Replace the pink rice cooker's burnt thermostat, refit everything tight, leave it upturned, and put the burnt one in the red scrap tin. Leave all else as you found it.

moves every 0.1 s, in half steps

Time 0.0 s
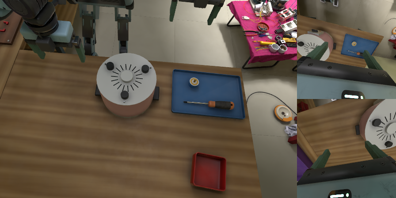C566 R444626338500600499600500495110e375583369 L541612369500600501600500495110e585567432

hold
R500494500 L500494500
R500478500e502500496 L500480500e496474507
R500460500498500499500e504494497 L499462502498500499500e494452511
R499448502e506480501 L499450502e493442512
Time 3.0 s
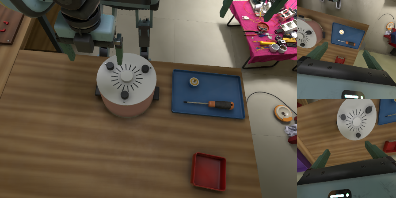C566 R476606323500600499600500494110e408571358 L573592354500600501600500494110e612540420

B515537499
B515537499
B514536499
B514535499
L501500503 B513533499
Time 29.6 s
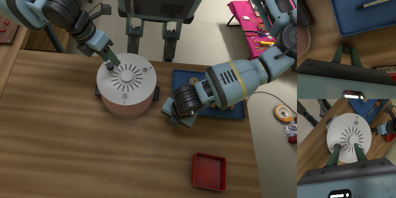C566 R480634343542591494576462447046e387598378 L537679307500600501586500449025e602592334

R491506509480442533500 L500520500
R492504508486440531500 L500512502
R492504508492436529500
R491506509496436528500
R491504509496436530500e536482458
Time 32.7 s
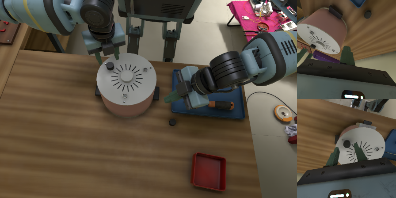C566 R476637347499600502593500538046e401593360 L523639314444583501522516404000e625585343

L421482559488542533500e483532491
L418486561488540533500e477536489
L420488561490540533500e469542488
L422488561490540531500
L429490554490536529500
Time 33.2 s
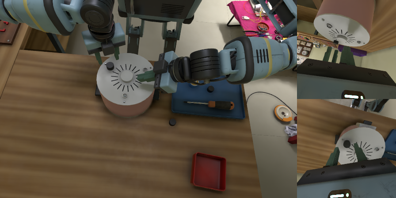C566 R476637347499600502593500538046e401593360 L500635331425563519480506402000e618596340

L448492541491526523500
L470494526495516514500
L487496513
hold
hold
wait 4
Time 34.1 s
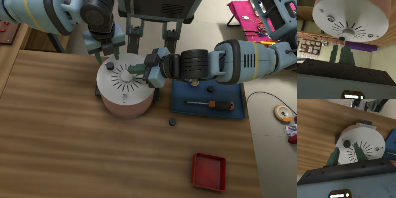C566 R476637347499600502593500538046e401593360 L495634336422557525470500405000e613602339

L502500502
hold
hold
hold
R502520500 L494514500
R502538498498500498500 L490526503
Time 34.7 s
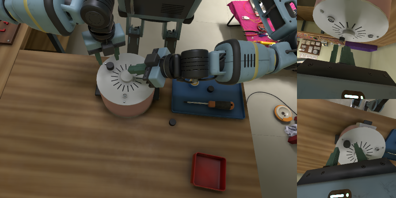C566 R476639347499600502593500538046e402593360 L494635336422557525470500405000e613603339

R502546498 L488536505500502500500
R500540500 L490540505e490516499
R500524500 L494538502
R500508500498500500500 L498530500
L498524500
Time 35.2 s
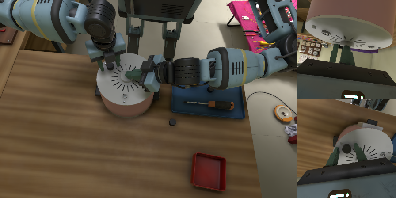C566 R476647346500600500593500538046e401598361 L492643337421557525469500405000e611607339

L500532502
L504534502
R500500498502500500460
R500500498500500500460
R500500496500500500460 L502534502
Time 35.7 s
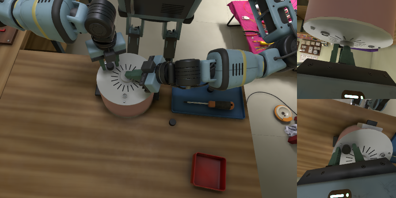C566 R476647347500600500593500538029e401598361 L492643337420554525470498405000e611609340

R498500496500500500471
hold
hold
R500494498
R500488498
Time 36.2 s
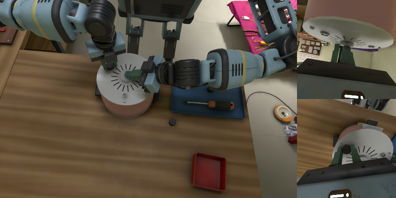C566 R476647347499600500593500538025e401598361 L492643337420554525470499405000e611609340

R500478498
R502466498
R500470498
R500472496
R498476496
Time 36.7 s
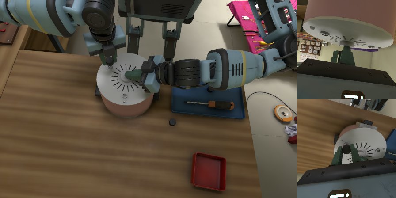C566 R476639347500600500593500538025e401595360 L492643337420554525470498405000e611609340

hold
L504534502
hold
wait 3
R500502494
hold
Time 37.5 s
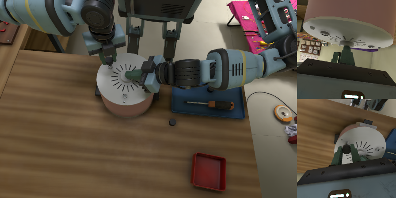C566 R476639346500600500593500538025e401594360 L492643337420554525470498405000e611609340

hold
R498500498
hold
R498500496 L504532502
R489500487500502500500 L506520502
R476500475500504500500 L510504499
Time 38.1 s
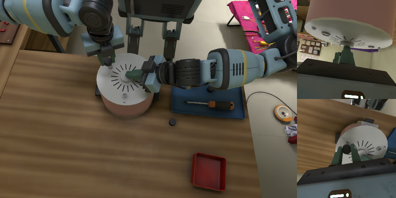C566 R474639345500600500593500537025e401594360 L493643337421555525469499405000e611609340

R459500458500508500500 L516476497500500492500
R442500441500512500500 L524448495500498492540e518454497
R432500434500514500500 L540450492497498488540e528446500
R428502430500516500500 L556472491497496482540e534450506
R428504428500516500500 L577494489497494476531e547454515
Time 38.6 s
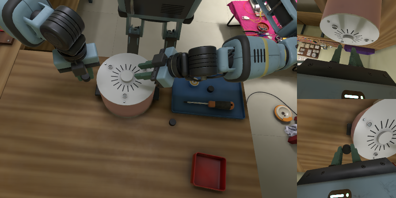C566 R457639328500600501597500525025e393593368 L503634335427565522472501404036e617598340

R428502428498514500500 L593502486494494470500e551450521
R432508434498514500500 L599508488494494466500
R438516438500514500500 L601508488494492464500
R447530449500510500500 L601508486494492464500
R460546460498508502500 L603508486494494464500e538462528
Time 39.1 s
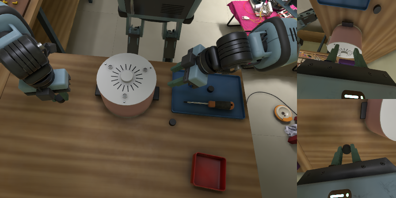C566 R440643311500600500599499513025e391594370 L531636331450586513480503402046e631586347

R472564472498506502500 L603506488494494464500e536462528
R483578483500504500500e504524500 L603506486494492464500e532470528
R492592492e506528500 L603508486494492464500e530478528
R498598496 L601506486494492464500e526478526
R500598500 L591516488496494468500
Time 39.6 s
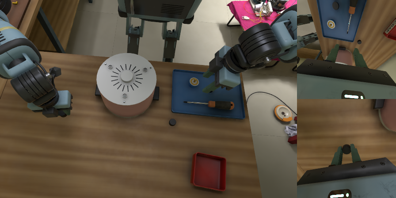C566 R436667308500600501599500511025e393601370 L560637327480598504488502401046e640578355

R500586500 L581526489496494472500
R502564502 L568540492497496476500
R502542502 L556552495497496480500
R500526500 L542564495497498484500
R498520500 L530576496497498490500
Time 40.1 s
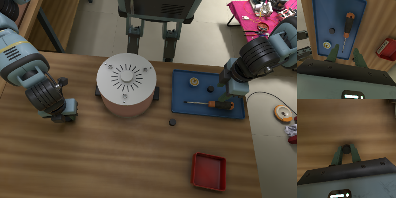C566 R437681308500600500599500511025e395608370 L575651326498600501491501400046e644582359

R500512500 L516584497498498494500e496526494
L506584498
L500564498
L498540498
L500520498
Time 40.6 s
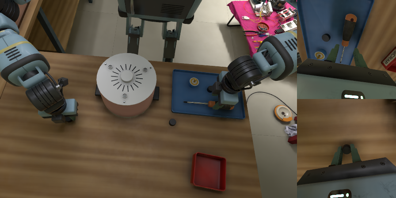C566 R437681308500600500599500511025e395608370 L577668325500600500492500400046e643589357

hold
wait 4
L498498498
hold
L498500498
hold
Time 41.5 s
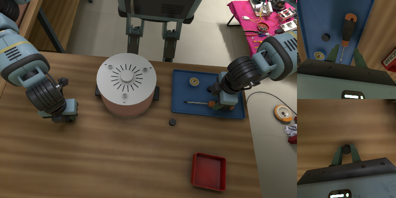C566 R437681308500600500599500511025e395608370 L576668325500600500492500400046e643589357

hold
R500506500
R500504500500500500521
R500502500
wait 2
R500498500 L502502502
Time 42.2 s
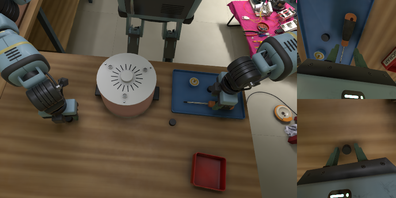C566 R437681308499600500599501511046e395608370 L576668325500600500492500400046e643589357

R500486500 L504512504
R500472500 L506526508
R498466498 L506538508
R498468498 L504546504
R500480500 L502542502
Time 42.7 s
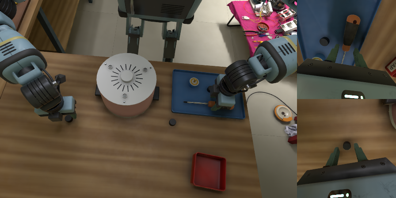C566 R436674308500600500599500511046e394605370 L578676327500600500492500400046e643593357

L500532500
L500518500
hold
hold
L500500500500500500466
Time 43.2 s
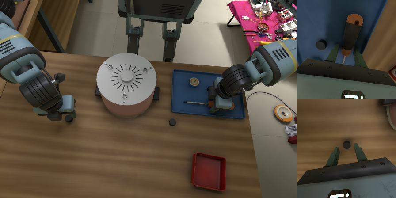C566 R436673308500600500599500511046e394605370 L578680327500600500492500400046e642595357

hold
hold
hold
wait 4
R500500502
hold
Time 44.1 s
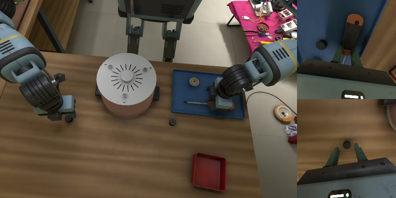C566 R436673308500600500599500511046e394605370 L578680327500600500492500400026e642595357

hold
hold
R500484500 L500486500e500486498
R500462500 L498468500
R500432500 L496444500500496500500
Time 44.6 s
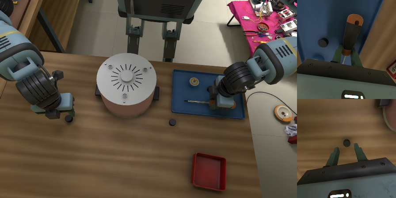C566 R436668308500600500599500511046e393603370 L577675327500600500492500400026e642592357

R502410502502502498510 L492430502502488502500
R510398503502508496500 L482436501504474506500
R522400507502518494500 L472452500507462510500
R541408512503532486500 L466464500509454511500
R559416516507548480500e502472494 L464468498509448511500e494490492
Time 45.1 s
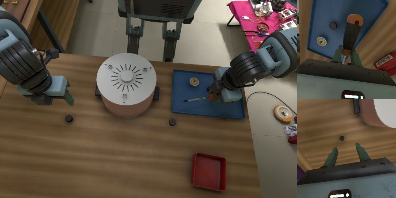C566 R443641310508600501599492491056e392595370 L571661327492600504525506403026e643588357

R573420522511560475500 L462470498507446512500e494490492
R582424525512566473500 L462470498507446512500e498494496
R586426525514570471500 L462472500509448511500e498496496
R588422525518570469500 L460470498509448513500e496494496
R588426525524568468500 L462470498509446513500e496494496
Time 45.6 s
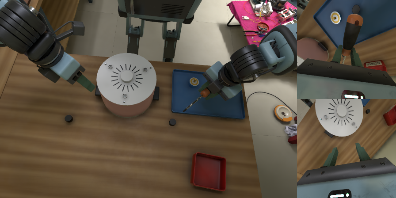C566 R466619316535594500569474433056e393589368 L560652326479598504568518428026e641586356

R588424525528568470500 L462470498509446511500
R586424525532566470500 L462470500513448511500
R584422525534562470500 L462468498517450511500
R582424523536558470500 L462470498521450511500
R575432521534554472500 L462470500521450511500
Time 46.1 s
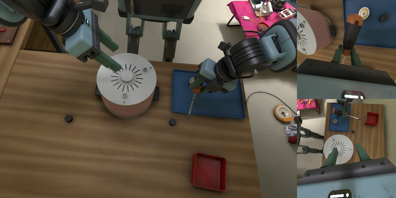C566 R490599323560580499512490401056e397585363 L550644326467594505590533473026e639585353

R559448516527542478500 L464470500521450511500e492490492
R537466510517526487500 L464468498521450513500e494488494
R516484505510512493500 L462468498521450513500e494490494
L462470498521452511500
L462468498523452511500
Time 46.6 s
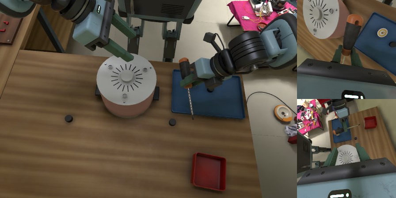C566 R497592325566575497494501400056e399582361 L539636326455589505587542524026e636582351

L462468498523450513500
R500500500 L462468498525452511500
L464470500529456510500
L462470500533456512500e483486489
L462470498533456512500e483488489
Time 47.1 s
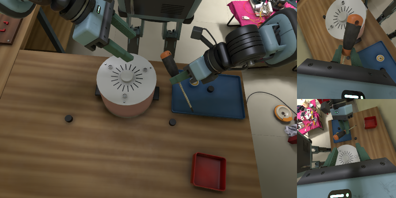C566 R497592325566575497494501400056e399582361 L529627325444583506562537569026e633580348

L464468498533458510500e487492491
L464468500533458510500e485492491
L462468498533458510500e485488491
L462468498533458512500
L464470498533460512500
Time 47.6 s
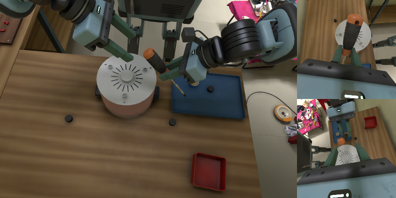C566 R497592325566575497494501400056e399583361 L518618325434574506525514596026e629577345

L470470498529462510500
L478480499522472507500
L484488501514482503500
L492494498506492502500
hold
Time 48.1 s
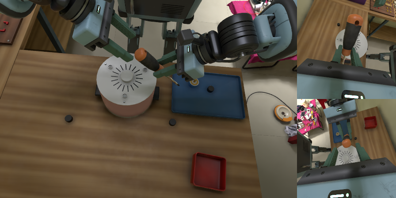C566 R497592325566575497494501400056e399582361 L513614325429571504506500600026e626575344

hold
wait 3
L502500502
hold
hold
hold
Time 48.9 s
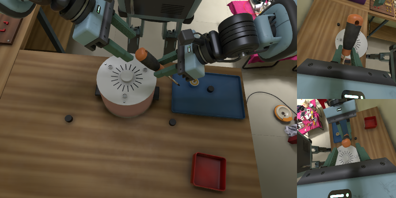C566 R497592325566575497494501400056e399582361 L514615325429571504506500600026e627575345

R510512499498502498500
R524524499e504504496
R534536500
R540542498498500500500
R542546497
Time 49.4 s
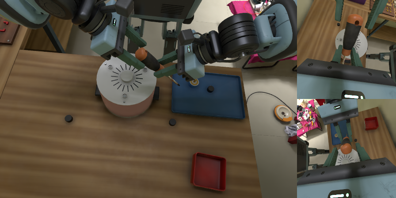C566 R505601325567574495494499400056e402585359 L514615325429571504506500600026e627575344

R540544498
R534538498
R526530498
R514518499
hold
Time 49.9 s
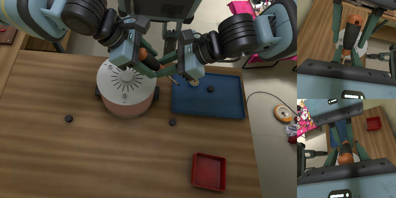C566 R512609324567574495494499400056e406589355 L514614325429571504506500600026e627575344

hold
R500498500500500500460
R500500500500500500460
R500500500500500500460
R500500500500500500461
hold
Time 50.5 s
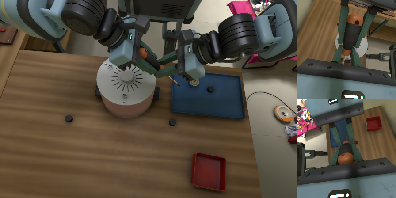C566 R512609324567574495494499400033e406589355 L514614325429571504506500600026e627575344

hold
hold
hold
L500500500500500500520
hold
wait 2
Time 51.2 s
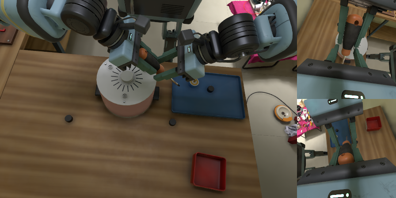C566 R512609324567574495494499400033e407589355 L514614325429571504506500600046e627575345

L506494500
L516484499
L536470500
L560458498
R500500500504506502500 L584460497e559494549
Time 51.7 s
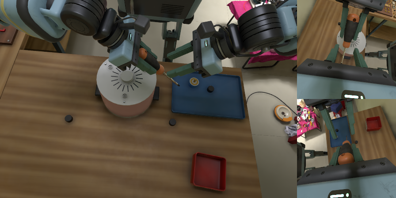C566 R511609324567574495493499400033e407589355 L524607324429571504506500600046e633574349

R496500498510516503500 L598474496e566502558
R492500498522530507500 L604486494e564512562
R486500497537550512500 L602490494
R482502493545564515500 L584492495
R480502493549568515500 L558496498
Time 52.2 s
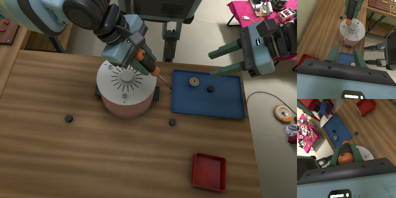C566 R508609323556582492451525416033e407583354 L550603323429570504506500600046e649577365

R480500493551572515500 L532498498
R478502495549574515500e512462495
R478502495545576515500e510460497
R480500495539580516500
R480498493535582518500 L500500500
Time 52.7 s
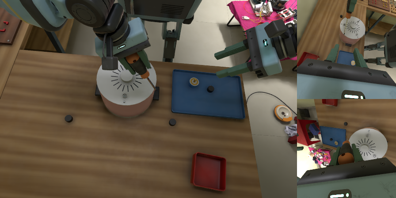C566 R502609321539592494409538486033e410573353 L552603323429571504506500600046e651578368

R480498493533582518500
R480500495531584518500
R478500497529584516500
R478500495525584517500
R480500493519586517500e518462501
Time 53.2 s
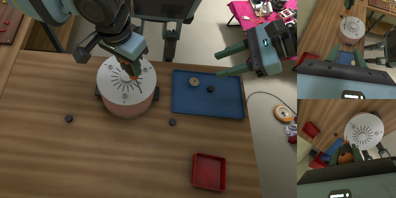C566 R496610320520598497426517565033e415565352 L552603323429571504506500600046e651578368

R480498493513588517500
R480498495511588519500
R480500497511580517500
R484500497509570515500
R488506497507552512500
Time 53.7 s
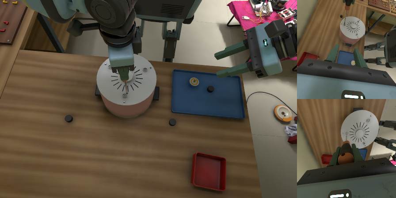C566 R491610319501600498489502599033e420556352 L552603323429571504506500600046e651578368

R494514498504528506500
R498514500502510502500
R498508500
hold
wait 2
R500502500
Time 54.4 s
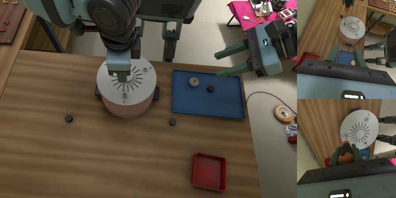C566 R490612319500600500497500600033e421557352 L552603323429571504506500600046e651578368

R500506498
R500510498
R500514500500496500500
R500510502500472500500
R500508500500442498500
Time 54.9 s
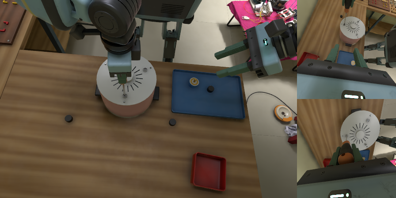C566 R490613319499600499488501599033e421558351 L552603323429571504506500600046e651577368

R500508500502416498500
R500508500502398500500e496516496
R500508500500390500500e496518496
R500508502500390500500e494520496
R500508500502390500500e496518496
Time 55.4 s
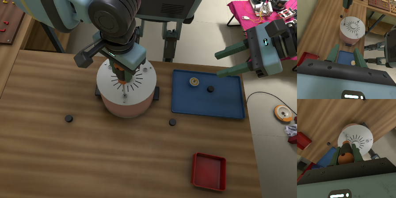C566 R490613318500600499414500550033e420562350 L552603323429571504506500600046e651577368

R500508500502388500500
R500506500502388500500
R500506502502388500500
R498506502500390500500
R498506502500390500500e498512498
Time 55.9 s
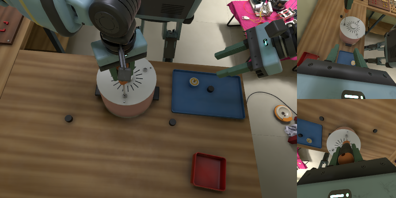C566 R490614318500600499413499450033e420567349 L552603323429571504506500600046e651578368

R498506500502390500500
R500506500502388500500
R500506500502388500500
R498506500500390500500
R498506500500390500500e500510498
